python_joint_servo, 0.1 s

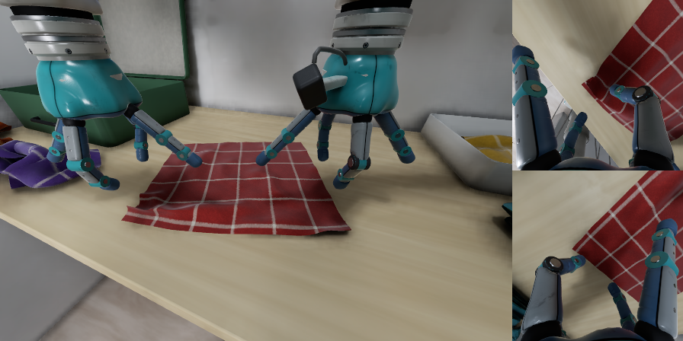R joints 100 39 -96 111 -84 68 -95, 379 -80 885, 0 0 -100, 100 8 0, 50, tips 0 -32 123, 93 0 111, 0 32 123, -96 0 109. L joints 90 61 -92 126 -91 71 83, 362 195 881, 0 0 -100, 100 1 0, 50, tips 0 32 123, 96 0 109, 0 -32 123, -97 0 108. Torso joints 406. Base. Head 4 34. Camera 165 6 1016, 83 6 -56, 7 -100 0
right.servo_j([1.743, 0.679, -1.672, 1.943, -1.465, 1.182, -1.655])
right.gripper.move(0.050)
right.move_thumb(0.000, -0.032, 0.123)
right.move_index(0.093, 0.000, 0.111)
right.move_middle(0.000, 0.032, 0.123)
right.move_ring(-0.096, 0.000, 0.109)
left.servo_j([1.576, 1.057, -1.610, 2.196, -1.592, 1.239, 1.453])
left.gripper.move(0.050)
left.move_thumb(0.000, 0.032, 0.123)
left.move_index(0.096, 0.000, 0.109)
left.move_middle(0.000, -0.032, 0.123)
left.move_ring(-0.097, 0.000, 0.108)
torso.move(0.406)
base.move(0.000, 0.000, 0.000)
head.move(0.071, 0.595)

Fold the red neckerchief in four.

right.servo_j([1.728, 0.649, -1.660, 1.810, -1.433, 1.205, -1.771])
right.move_index(0.096, 0.000, 0.108)
left.servo_j([1.575, 1.035, -1.597, 2.092, -1.556, 1.250, 1.410])
left.move_thumb(0.000, 0.033, 0.123)
head.move(0.071, 0.593)
